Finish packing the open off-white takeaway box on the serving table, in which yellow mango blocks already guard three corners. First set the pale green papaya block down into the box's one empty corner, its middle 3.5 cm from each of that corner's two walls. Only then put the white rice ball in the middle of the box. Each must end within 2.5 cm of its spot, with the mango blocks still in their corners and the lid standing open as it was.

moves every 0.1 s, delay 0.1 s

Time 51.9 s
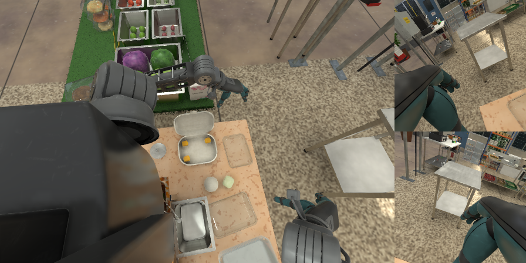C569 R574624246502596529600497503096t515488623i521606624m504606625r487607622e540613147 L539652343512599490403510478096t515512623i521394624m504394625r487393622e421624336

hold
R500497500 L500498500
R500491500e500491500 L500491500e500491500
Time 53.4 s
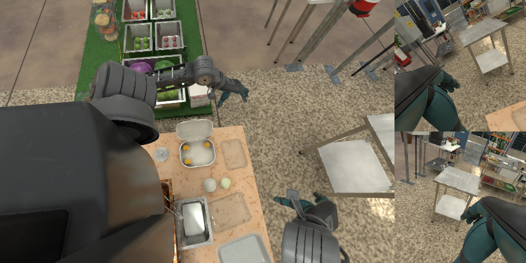C569 R574624246502596529600497503096t515488623i521606624m504606625r487607622e540613147 L539652342512599490403510478096t515512623i521394624m504394625r487393622e421624336

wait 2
B501500502
B503500505
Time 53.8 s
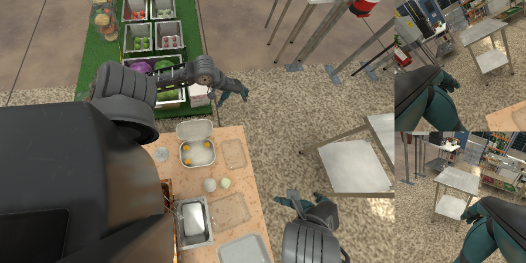C569 R574623246503596529600497503096t515488623i521606624m504606625r487607622e540613147 L539652342512599490403510478096t515512623i521394624m504394625r487393622e421624336

B505500511
B508500517
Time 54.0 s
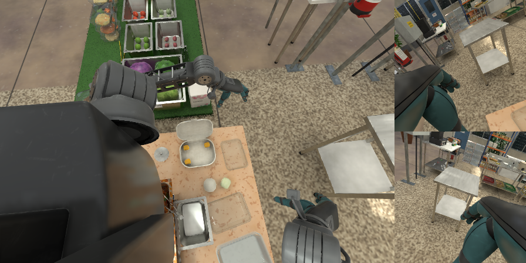C569 R574624246502596529600497503096t515488623i521606624m504606625r487607622e540613147 L539652342512599490403510478096t515512623i521394624m504394625r487393622e421624336

B511500523
B514500528
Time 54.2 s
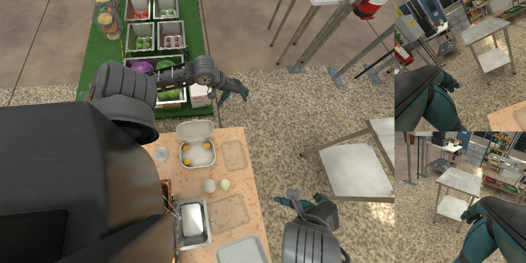C569 R574623246503596529600497503096t515488623i521606624m504606625r487607622e540613147 L539652342512599490403510478096t515512623i521394624m504394625r487393622e421624336

B517500533
B520499538
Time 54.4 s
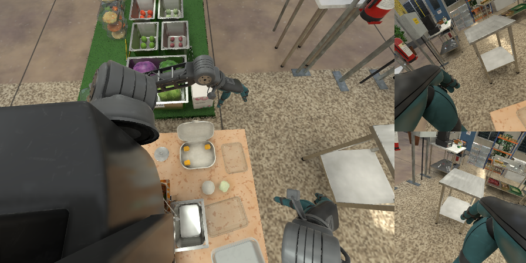C569 R574623246503596529600497503096t515488623i521606624m504606625r487607622e540613147 L539652342512599490403510478096t515512623i521394624m504394625r487393622e421624336

B524498543
L501500500 B527497548
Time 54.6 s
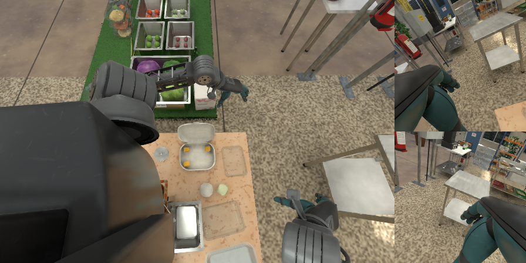C569 R574624246502596529600497503096t515488623i521606624m504606625r487607622e540613147 L539652343512599490403510478096t515512623i521394624m504394625r487393622e421624336

B531496553
B535494558
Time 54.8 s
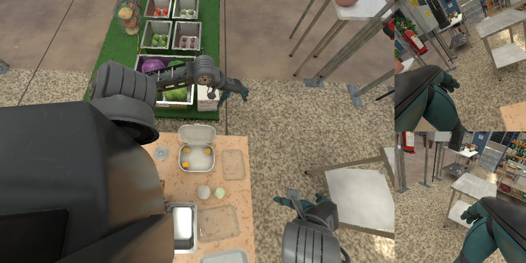C569 R574624246502596529600497503096t515488623i521606624m504606625r487607622e540613147 L539652342512599490403510478096t515512623i521394624m504394625r487393622e421624336

B540492562
B544490566
